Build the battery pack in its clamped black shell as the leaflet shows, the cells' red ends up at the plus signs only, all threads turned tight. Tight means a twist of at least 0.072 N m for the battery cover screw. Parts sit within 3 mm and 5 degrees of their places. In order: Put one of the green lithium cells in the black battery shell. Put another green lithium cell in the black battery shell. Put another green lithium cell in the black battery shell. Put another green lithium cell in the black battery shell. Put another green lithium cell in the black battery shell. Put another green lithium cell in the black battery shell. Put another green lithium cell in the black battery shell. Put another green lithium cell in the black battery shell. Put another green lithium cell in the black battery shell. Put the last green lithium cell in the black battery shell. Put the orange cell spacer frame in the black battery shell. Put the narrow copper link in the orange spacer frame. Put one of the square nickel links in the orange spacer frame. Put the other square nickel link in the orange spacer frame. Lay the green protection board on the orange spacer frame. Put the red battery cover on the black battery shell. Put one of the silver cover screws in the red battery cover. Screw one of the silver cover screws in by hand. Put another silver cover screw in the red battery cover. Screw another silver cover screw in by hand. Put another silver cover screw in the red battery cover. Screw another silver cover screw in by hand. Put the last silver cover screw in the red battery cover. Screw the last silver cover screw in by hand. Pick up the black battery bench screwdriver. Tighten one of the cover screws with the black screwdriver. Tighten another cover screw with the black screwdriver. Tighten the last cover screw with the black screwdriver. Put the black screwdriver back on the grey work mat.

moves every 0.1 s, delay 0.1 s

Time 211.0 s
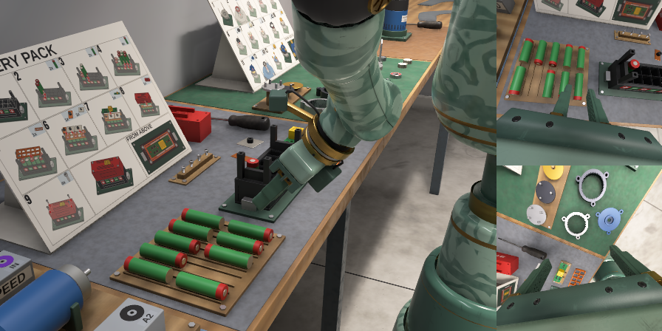C525 R546570574500600500598500521110e611487591 L504604432440574530546501589029e516518366

L500512501
L500505500500499501500
hold
L500500500500500500500
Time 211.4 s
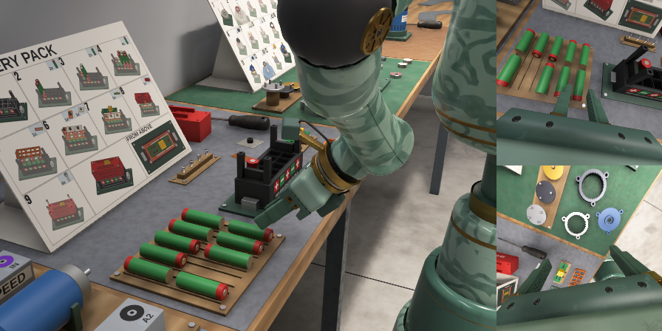C525 R546570574500600500598500521110e611487591 L504609432436571530542500591029e516521368

hold
hold
L501506500
L502513501500501500500
L502516501
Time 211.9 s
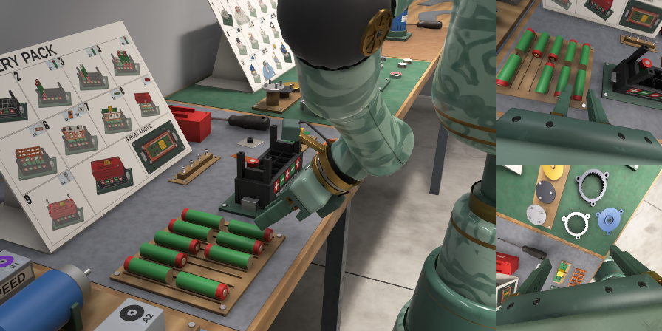C525 R546570574500600500598500521110e611487591 L504609432436571530543500590029e516522368

L501514501
L501508500
L500503500
hold
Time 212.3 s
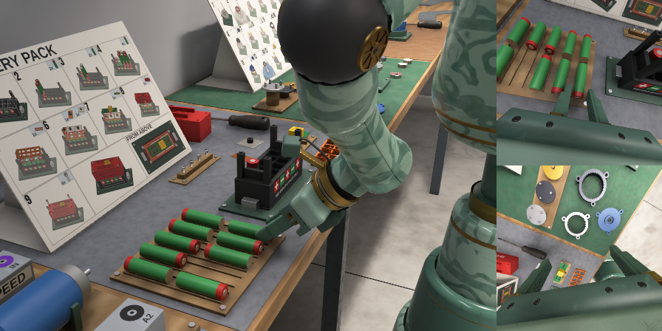C525 R546570574500600500598500521110e611487591 L505615432436571531543500590029e516525370

L500500500
L500500500500500500483
hold
hold
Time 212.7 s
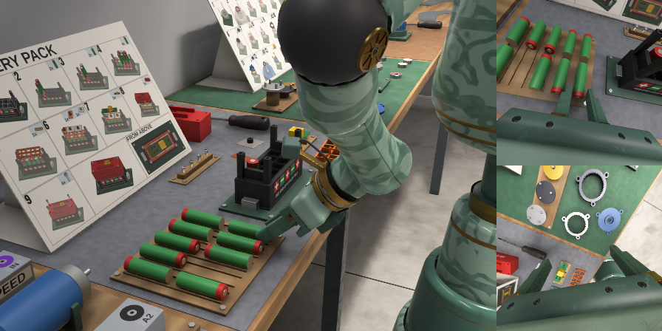C525 R546570574500600500598500521110e611487591 L505615432436571531543500590020e516525370

hold
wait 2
L501489500
L500478500498502499500
L499469499493510495500
